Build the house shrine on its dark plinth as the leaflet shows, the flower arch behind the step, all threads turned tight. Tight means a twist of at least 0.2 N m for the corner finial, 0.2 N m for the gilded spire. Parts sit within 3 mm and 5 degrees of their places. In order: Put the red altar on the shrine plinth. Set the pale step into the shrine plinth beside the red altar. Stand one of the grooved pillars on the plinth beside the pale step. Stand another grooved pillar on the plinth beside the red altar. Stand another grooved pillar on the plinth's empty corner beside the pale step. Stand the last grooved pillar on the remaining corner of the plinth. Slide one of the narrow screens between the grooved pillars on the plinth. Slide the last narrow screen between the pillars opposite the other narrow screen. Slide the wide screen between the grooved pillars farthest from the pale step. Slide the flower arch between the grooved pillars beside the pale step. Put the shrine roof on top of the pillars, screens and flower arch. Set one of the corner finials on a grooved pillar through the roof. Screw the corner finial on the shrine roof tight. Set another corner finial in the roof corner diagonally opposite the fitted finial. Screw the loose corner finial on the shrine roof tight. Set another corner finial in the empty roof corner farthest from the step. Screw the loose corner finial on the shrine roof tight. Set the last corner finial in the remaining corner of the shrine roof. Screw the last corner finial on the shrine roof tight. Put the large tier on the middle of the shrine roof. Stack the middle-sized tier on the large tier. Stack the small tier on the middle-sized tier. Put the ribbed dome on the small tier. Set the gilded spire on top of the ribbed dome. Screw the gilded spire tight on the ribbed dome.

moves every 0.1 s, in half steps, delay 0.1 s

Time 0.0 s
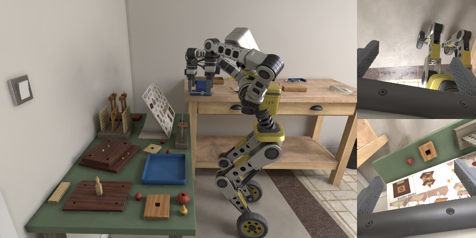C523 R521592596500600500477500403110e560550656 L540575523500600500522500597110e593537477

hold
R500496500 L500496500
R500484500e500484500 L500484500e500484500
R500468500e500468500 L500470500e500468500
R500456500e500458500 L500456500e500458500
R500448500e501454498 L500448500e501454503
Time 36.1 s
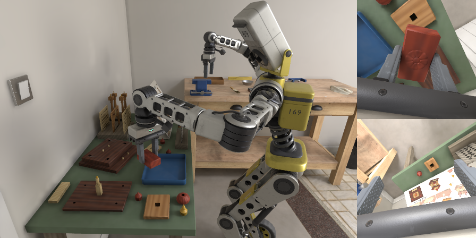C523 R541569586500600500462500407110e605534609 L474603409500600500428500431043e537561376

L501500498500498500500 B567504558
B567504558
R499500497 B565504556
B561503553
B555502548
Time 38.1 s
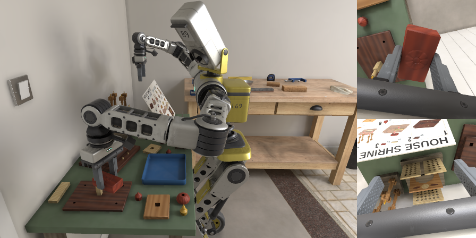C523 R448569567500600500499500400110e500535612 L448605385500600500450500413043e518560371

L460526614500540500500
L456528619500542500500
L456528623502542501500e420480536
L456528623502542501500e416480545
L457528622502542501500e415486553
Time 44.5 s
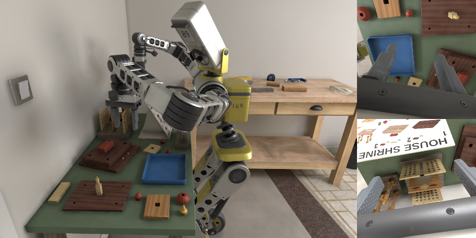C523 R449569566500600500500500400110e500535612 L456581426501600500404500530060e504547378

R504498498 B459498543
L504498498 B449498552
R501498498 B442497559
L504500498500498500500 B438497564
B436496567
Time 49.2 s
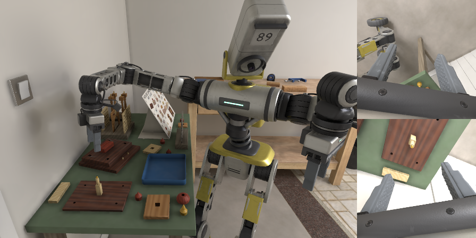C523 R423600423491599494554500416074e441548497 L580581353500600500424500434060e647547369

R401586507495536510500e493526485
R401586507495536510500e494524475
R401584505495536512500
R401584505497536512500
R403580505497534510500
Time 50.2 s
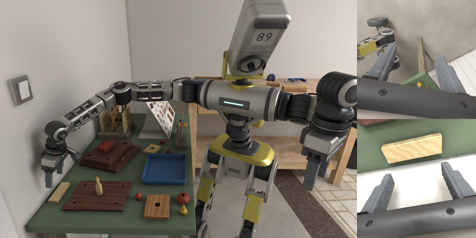C523 R378638426474597500501501400074e440565477 L580581353500600500424500434060e647547369

hold
hold
R500520500500502500500
R500540502
R500552502500502500500
R500552500498502500500
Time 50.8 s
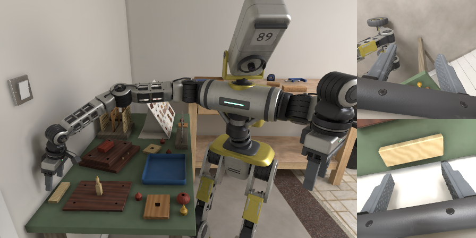C523 R378644426474597501500501400074e440568475 L580581353500600500424500434060e647547369

R500544500
R500530500
R500516500
R500508500500502500500
R502508500502508500500
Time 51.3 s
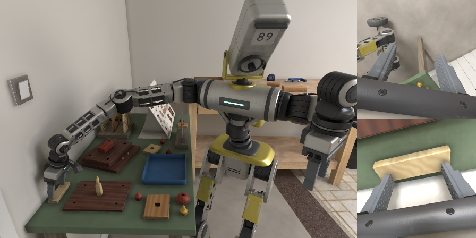C523 R378651426474597500499500400074e441572473 L580581353500600500424500434060e647547369

R506508498502516500500
R508508499500522500500
R508508497500524498500
R510508497500526498500
R510508497500526500500
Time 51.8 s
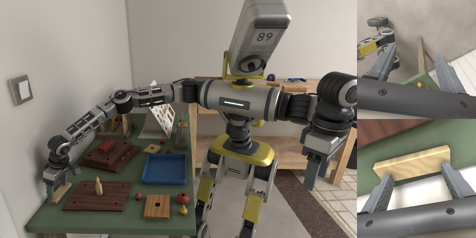C523 R379651426474597504482500402074e442572470 L580581353500600500424500434060e647547369

R510508497500526500500
R510508497500526498500
R510508499500524498500
R510508499500520498500
R506508498502512500500
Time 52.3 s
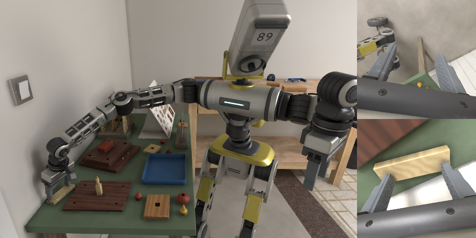C523 R381651425476597509462500407074e442572468 L580581353500600500425500434060e647547369

R504506500
R502496500
R502482500500500498500
R500456502
R500438502e493458517
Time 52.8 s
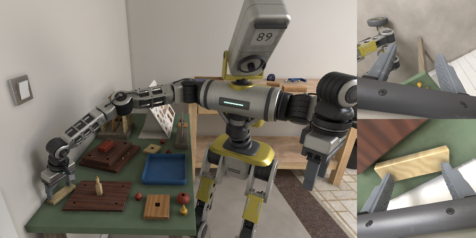C523 R382648425477597511457500410074e442570468 L580581353500600500424500434060e647547369

R500446500
R500464500
R500484500
hold
hold
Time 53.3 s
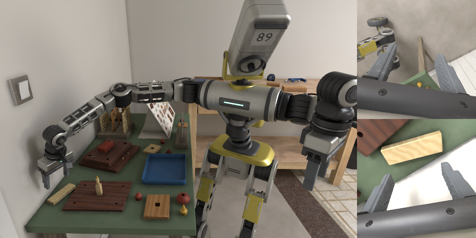C523 R382638425477597511457500410074e441564470 L580581353500600500424500434060e647547369

R516490501498500498500
R534474503
R560450505498500496500
R584434504497500492500
R600424506495500490500
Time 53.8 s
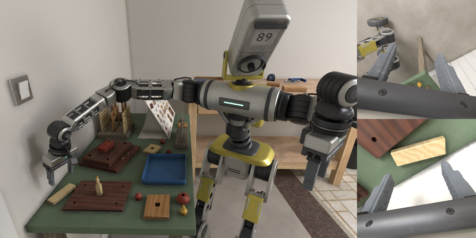C523 R389633426478597510457500410074e440559477 L580581353500600500424500434060e647547369

R606420506495502488500
R606416504497502488500
R608416506497500490500e507470543
R608418506497500490500
R608418506497500488500
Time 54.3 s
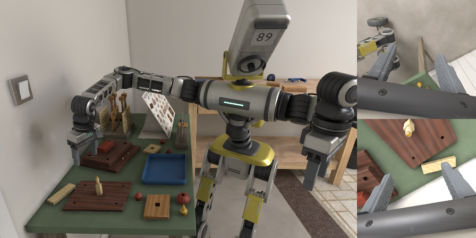C523 R420609427487599505457499410074e441549496 L580581353500600500424500434060e647547369

R608416504497500488500
R608416504495500488500
R604420506495500488500
R596426505497500490500e510468501
R572444503499500492500
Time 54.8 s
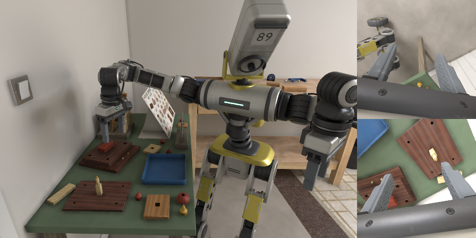C523 R448587429497600501457499410074e443543499 L580581353500600500425500434060e647547369

R548464502
R522484502500500496500
R508494501
hold
hold
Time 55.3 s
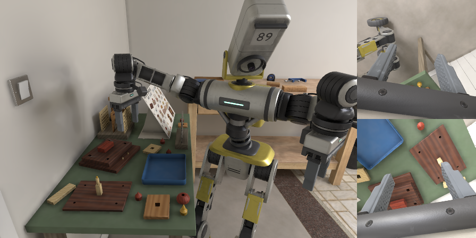C523 R456581429499600500457500410074e444540499 L580581353500600500424500434060e647547369

B499500499
B494500494
B483500483
B470501470
R500498506 L500498504 B458502458
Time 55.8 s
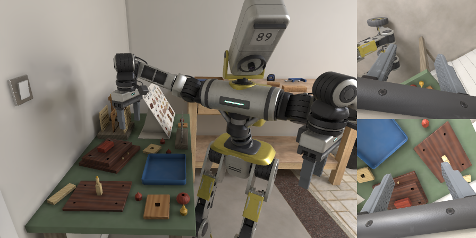C523 R457581437500600501454501411074e446540504 L578581356500600500422500437060e646547370

B449502449
B443503441
L500498502 B438504436
B435504434
B436504434
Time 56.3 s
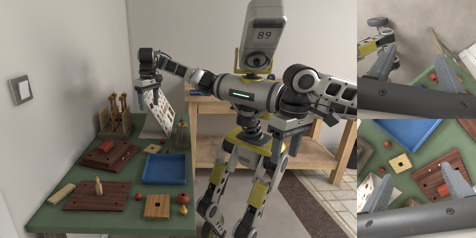C523 R473581490500600500435500424074e480540560 L572581383500600500410500457060e641547381

L500500500 B439504437
B444503442
B451502450
B460502459
B471501471
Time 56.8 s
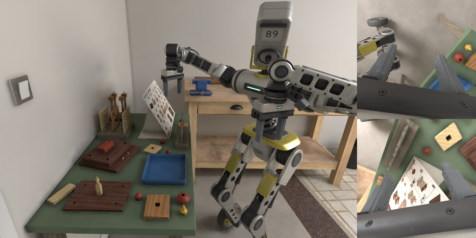C523 R495581529500600500422500438074e512540593 L572581406500600500403500475060e639547389

L500502496 B484500483
R498502496 L501502497 B497500492
R496502495 B509500490
B521500480
R498500501 L496500500 B533499467
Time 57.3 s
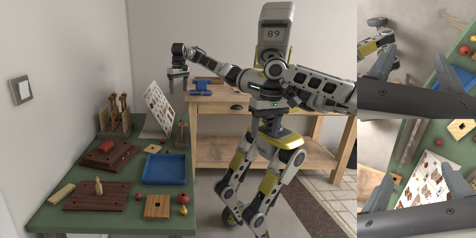C523 R498580537500600500417500444074e523540604 L566581410500600500402500482060e632547389

B544498455
R498502501 B552497446
B559496439
L498500501 B563496434
B565496432
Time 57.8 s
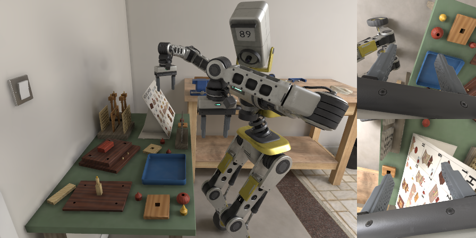C523 R479581550500600500408500462074e516540610 L518581411500600500400500502060e578547378

B565496433
L500500500 B562496436
B556497441
B549497448
B540498458
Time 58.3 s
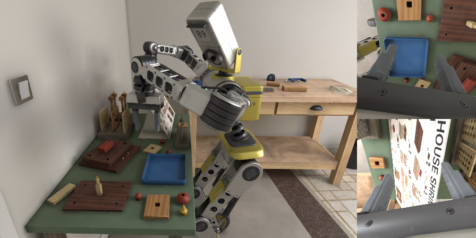C523 R461581568500600500402500482074e511540617 L470581423500600500403500523060e527547377

B529499469
B517500482
L506498499
R501498498 L504498498
L504500498
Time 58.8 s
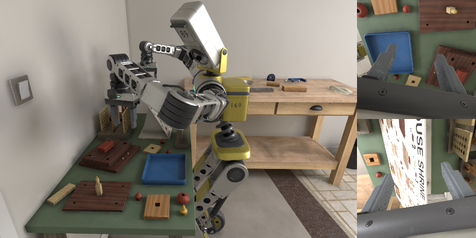C523 R456581575500600500400500490074e509540621 L454581430500600500405500531060e501547381

hold
hold
hold
L487512498497500500497
L468526497493502503500
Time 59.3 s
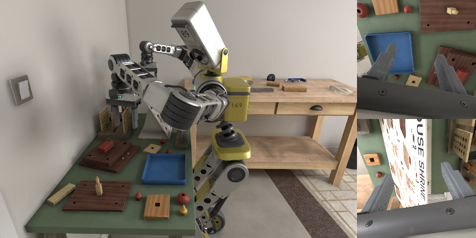C523 R456581575500600500400500490074e509540621 L454581430500600500405500531060e502547380

L442550496487504505500
L420568495480504508500
L404580493477504508500
L400584493476506510500
L398586492476506510500e438510549
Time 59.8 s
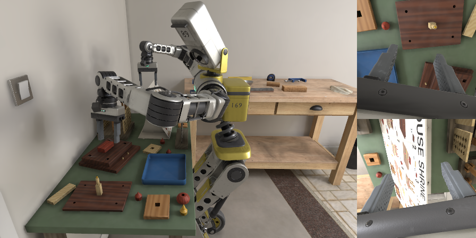C523 R456581575500600500400500490074e509540621 L432600428494598482406500535057e488550389

L398586492475506511500
L397584490475506511500
L397586493475506511500
L397584493476506513500
L397582493476506513500
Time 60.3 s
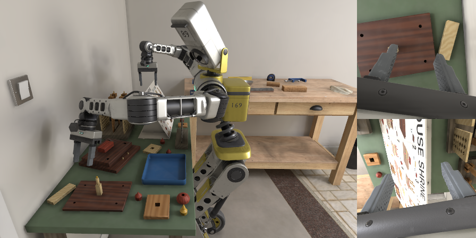C523 R456581575500600500400500490074e509540621 L405623426484591461408501539057e471558407

L400580493476506513500
L409574494479506512500
L432554496484504508500
L455534498490504507500
L478516499
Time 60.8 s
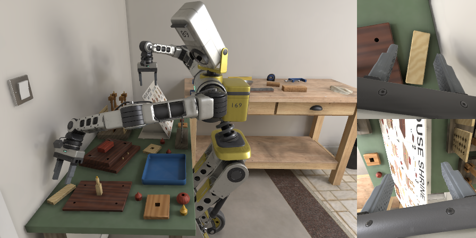C523 R456581575500600500400500490074e509540621 L384639425476582448410500543057e462572430

hold
L497500500499500502500
hold
L500500500
hold
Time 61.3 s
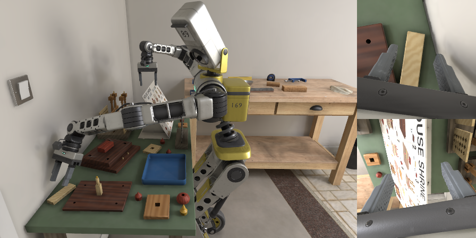C523 R456581575500600500400500490074e509540621 L383640425474581447410500543057e462573431

hold
L500510500500498500500
L500522500500496500500
L500540503501494498500
L499550502500492500500
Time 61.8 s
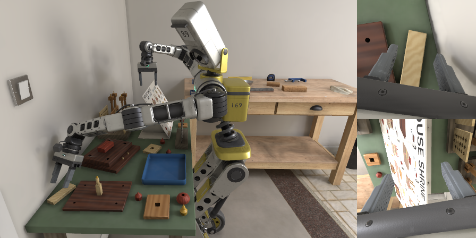C523 R456581575500600500400500490074e509540621 L383643424476581446409500541057e462575432

L500546500
L501530498
L501514498500500500500
hold
hold
